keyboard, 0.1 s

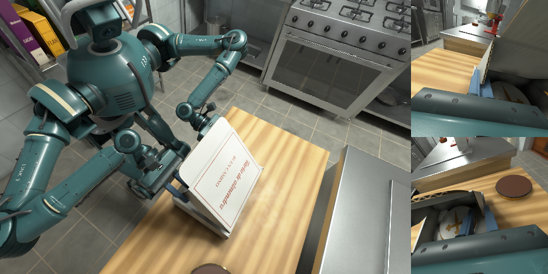R -24 510 168, 73 49 -47, -55 2 -84, 22. L 127 537 345, 83 19 -53, -53 -1 -84, 2. Base. Camera 1458, 4 82 58, 100 -5 0

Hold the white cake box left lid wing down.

R> a10 r5 w2 i1 j2 L> w1
